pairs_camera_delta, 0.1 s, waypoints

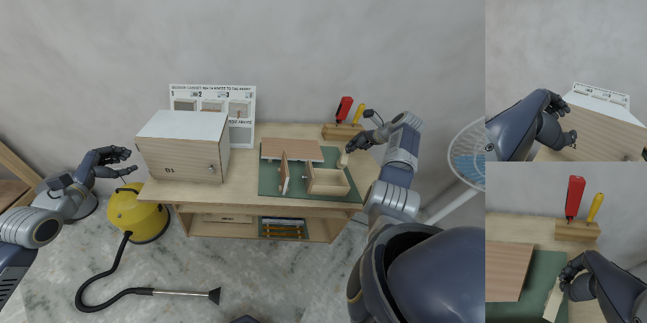R 458 -48 793, -43 63 65, 42 -49 76, 0, tips 15 42 123, 24 55 125, 7 52 126, -10 43 56, -22 42 51. L -328 -3 531, 57 -12 81, 53 81 -26, 36, tips 15 -21 124, 21 -72 125, 4 -72 125, -12 -73 122, -27 -75 109. Base. Head -20 43. Camera 598, 0 -73 -68

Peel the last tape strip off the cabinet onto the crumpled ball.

R: position x=+1 y=+0 z=+2 rotation rx=+0.3 ry=+0.3 rz=+0.0 grip=+1 thumb thumb_x=+0 thumb_y=+2 thumb_z=-1 index index_x=+0 index_y=-1 index_z=-1 middle middle_x=+0 middle_y=-2 middle_z=-1 ring ring_x=+0 ring_y=+0 ring_z=-1 little little_x=+0 little_y=+0 little_z=+0 | L: position x=+0 y=+0 z=+1 rotation rx=-0.2 ry=-0.4 rz=+0.0 thumb thumb_x=+0 thumb_y=+0 thumb_z=+0 index index_x=+0 index_y=+0 index_z=+0 middle middle_x=+0 middle_y=-1 middle_z=+0 ring ring_x=+0 ring_y=+0 ring_z=+0 little little_x=+0 little_y=+0 little_z=+0 | base forward=+0 left=+0 turn_left=+0.0 | head pan=+0.2 tilt=+0.0
